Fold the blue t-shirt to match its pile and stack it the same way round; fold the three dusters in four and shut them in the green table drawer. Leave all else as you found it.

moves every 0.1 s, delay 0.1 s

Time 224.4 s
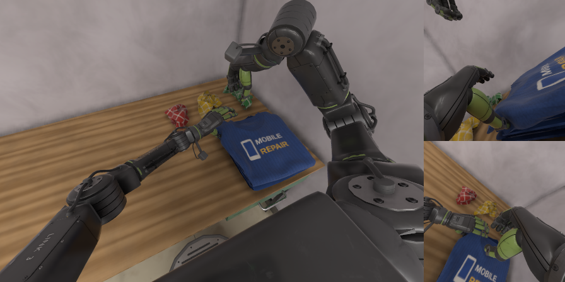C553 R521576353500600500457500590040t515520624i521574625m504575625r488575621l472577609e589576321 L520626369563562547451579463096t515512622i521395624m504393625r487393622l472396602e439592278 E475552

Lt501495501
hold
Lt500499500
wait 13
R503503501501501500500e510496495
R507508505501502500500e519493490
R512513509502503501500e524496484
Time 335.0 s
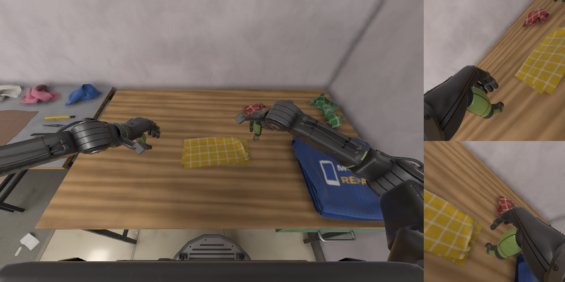C553 R542623352500600500500500600050t515523624i520570625m504606625r487607622l472604602e607586285 L450616339506598517467518407032t515477625i521429625m504430625r487429621l473428609e375561265 E500552

hold
Rt500499501i500502501m500499500
Rt500492502i499511502m500485500r500492501l500498501
Rt500479501i497523501m500453485r500461496l501480507
Rt500471499i495528498m501446465r502437470l505449498
Rt500473497i496523496m502460454r502448450l507439471
Rm502483466r502476455l505461454
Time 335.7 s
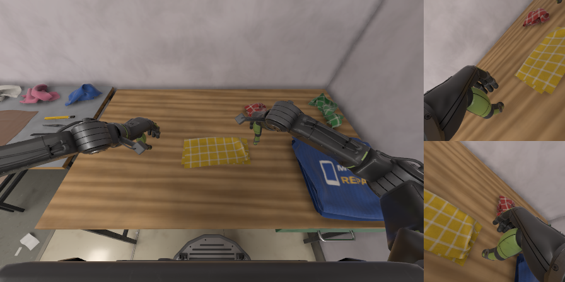C553 R542623351500600500500500600058t515504626i518593627m504560609r487564615l474579609e607586285 L450616339506598517467518407032t515477625i521429625m504430625r487429621l473428609e375561265 E500552

Rr501496477l502487463
Rm501499494l500499485
Rm500500498r500500498l501500498
Rr500500498l501500498
Rr500500498
Rr500500498
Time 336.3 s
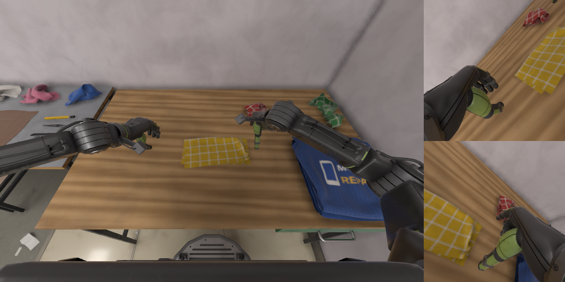C553 R542623351500600500500500600072t515487623i515605624m506544574r490540569l479538562e607586285 L450616339506598517467518407032t515477625i521429625m504430625r487429621l473428609e375561265 E500552

Rr500500498l500500499
Rl500500499
hold
Rt500501501i500499501l500501499
R502499501500501500500t500512502i499482502
R504499504500503500500t500513502
R507499508500505500500t500513501i500487500
R509499512500506500500i500490500
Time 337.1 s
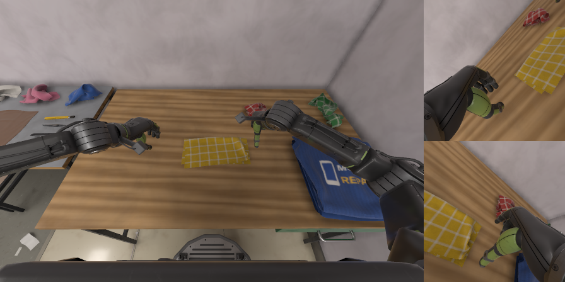C553 R543623352500600500502500600056t515496624i515590626m506544574r490540566l479539560e607586285 L450616339506598517467518407032t515477625i521429625m504430625r487429621l473428609e375561265 E500552

R511499514501507500500i500489500
R511499514501507500500t500504498i500488500
R510499514500507500500t500509500i500488500
R510499514500508500500t500511500i500494500
R510499513500508500500t500511500i500494500
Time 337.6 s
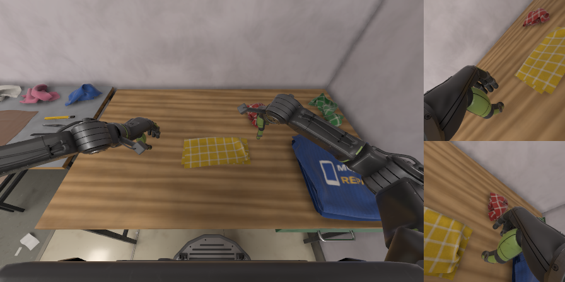C553 R548623360500600500514500599037t515507624i515574626m506544574r490540566l479539560e605586287 L450616339506598517467518407032t515477625i521429625m504430625r487429621l473428609e375561265 E500552

R509499513500507500500t500510500i500496500
R509499514501507500500t500510500
R509500514501508500500t500503500i500494499
R509500514500508500500t501515497i502482495m500500498r500501498l500500498
R508500514500507500500t500505499i500496499m500500499r500500499l500499500
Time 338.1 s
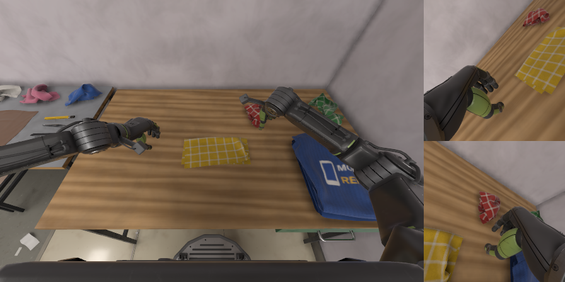C553 R553623368500600500528500596018t515522625i515567626m506543574r490540566l479539560e602586290 L450616339506598517467518407032t515477625i521429625m504430625r487429621l473428609e375561265 E500552

R508500514501507500500t501514497i502492497m500500498r500501498l500500498
R507500514501507500500t500497501i499511502m500500501r500500501l500500501
R507500514500508500500e492496508
R507501513500509500500t499493502
R507502513500510500500i499503501m500500501
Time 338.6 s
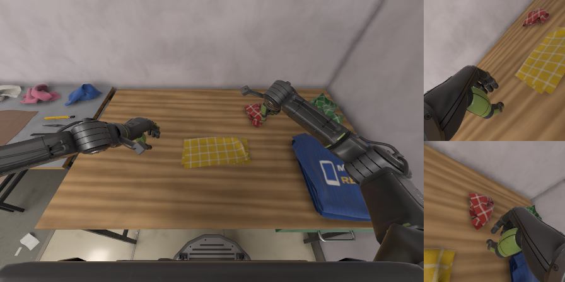C553 R557624376500600500541500591010t516529624i516564624m506544574r490540566l478539559e597585294 L450616339506598517467518407032t515477625i521429625m504430625r487429621l473428609e375561265 E500552

R507504514501511500500
R506506514501511500500
R506507513500511500500
R505506511500510500500
R504505509501508500500
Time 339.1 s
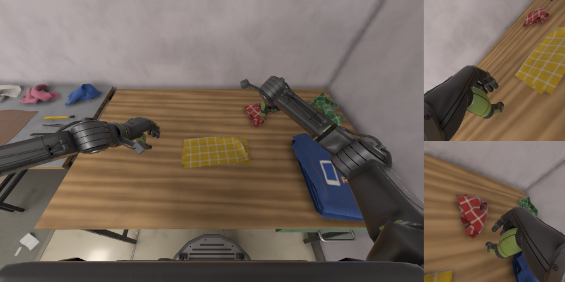C553 R560627384500600500558500581015t515526625i515568625m506543574r490540566l478539560e590584299 L450615339506598517467518407032t515477625i521429625m504430625r487429621l473428609e375561265 E500552

R502503505501504500500
hold
R501499499
R501499499500500500500
hold
hold
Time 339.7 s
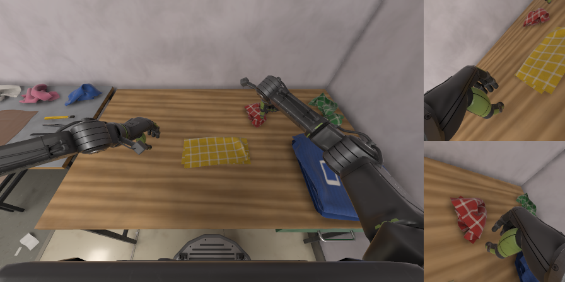C553 R561629386500600500564500577015t515526625i515568625m506543574r490540566l478539560e586584300 L450615339506598517467518407032t515477625i521429625m504430625r487429621l473428609e375561265 E500552

hold
hold
R501499499
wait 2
R504500498502501503500
R508502496505502505500
R512504494508503508500
R514506493511504511500
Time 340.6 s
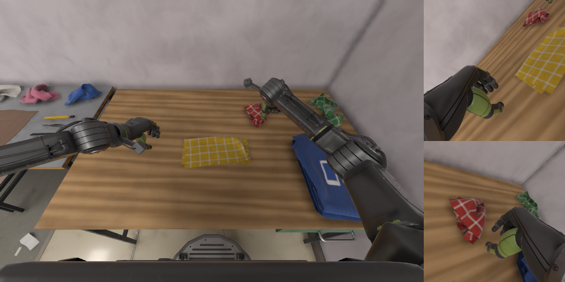C553 R563630386495600505565499576015t515526625i515568625m506543574r490540566l478539560e589585299 L450615339506598517467518407032t515477625i521429625m504430625r487429621l473428609e375561265 E500552

R513508493512504512500
R511508494512504512500
R509509496511504512500
R507510497511504512500e514510481
R505511497511504511500
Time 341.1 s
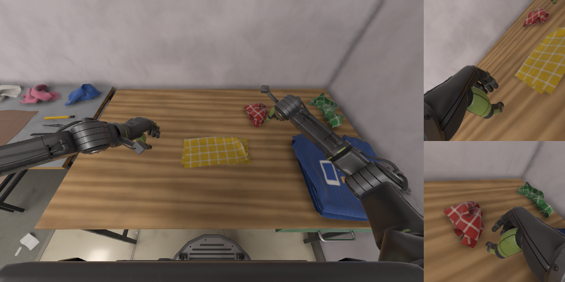C553 R568635384475593526571499570015t515526625i515568625m506543574r490540566l478539560e600593287 L450615339506598517467518407032t515477625i521429625m504430625r487429621l473428609e375561265 E500552

R503511497511503510500
R501513499509502509500
R498515501508500508500
R497515503508500507500
R496514503507500506500
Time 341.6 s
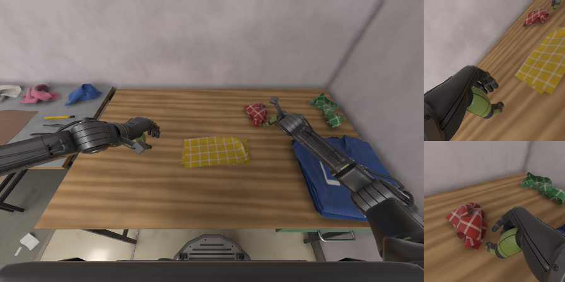C553 R568642385461582543574500567015t515526625i515568625m506543574r490540566l478539560e603599279 L450615339506598517467518407032t515477625i521429625m504430625r487429621l473428609e375561265 E500552

R496510504505500504500
R495506505503500502500
R495503506
R494502506
R495501505
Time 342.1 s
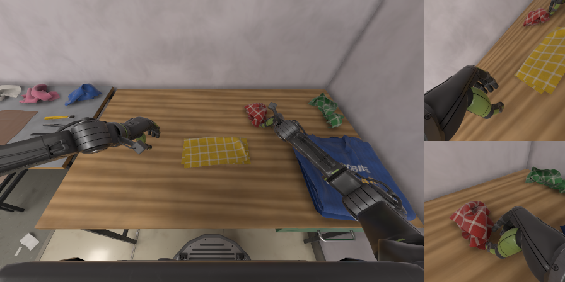C553 R565646388457577548574500567015t515526625i515568625m506543574r490540566l478539560e599603278 L450615339506598517467518407032t515477625i521429625m504430625r487429621l473428609e375561265 E500552

R495501504
R496501504
R497501503
R498500502
R499500501
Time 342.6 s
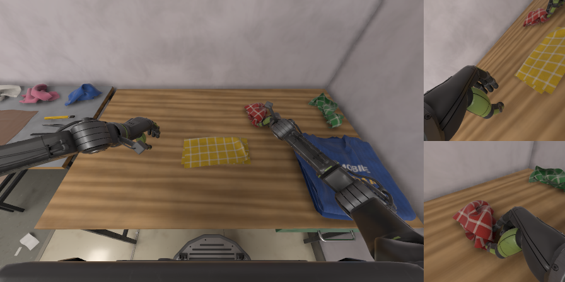C553 R563647391457577548574500567015t515526625i515568625m506543574r490540566l478539560e596603280 L450615339506598517467518407032t515477625i521429625m504430625r487429621l473428609e375561265 E500552

hold
R500499500
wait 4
R500500499
R500502499
R500503499
